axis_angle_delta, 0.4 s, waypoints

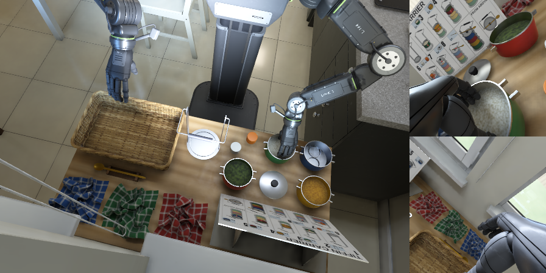R 500 -271 397, 0 0 -100, 100 0 0, 81, tips 13 -10 103, 18 89 104, 3 90 105, -11 90 102, -24 88 86. L 416 261 52, 0 0 -100, -99 -12 0, 57, tips 13 -4 105, 18 -74 105, 3 -74 105, -10 -75 102, -23 -76 91. Base. Camera 917 16 1069, -42 -5 -91, -22 97 4

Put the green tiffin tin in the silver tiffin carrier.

right position: 0.0 0.0 0.0; rotation: 0.21 -0.98 -0.01 0.1
left position: -0.5 -0.1 2.0; gripper: 4.3; thumb: 0.0 -0.4 0.0; index: 0.0 0.5 0.0; middle: 0.0 0.6 0.0; ring: 0.0 0.5 0.0; little: 0.0 0.5 0.1
base: 0.0 0.0 0.0
